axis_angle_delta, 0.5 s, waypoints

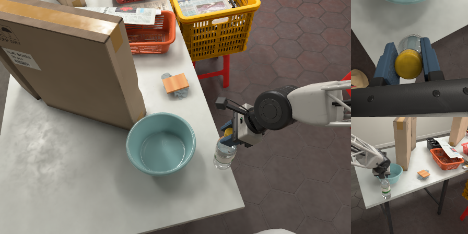R 895 5 945, 49 20 -85, 38 -93 0, 31. Camera 831 368 1597, 30 -45 -84, -87 -49 -4

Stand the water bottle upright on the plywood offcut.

position: 0.0 0.0 2.4; gripper: 0.0
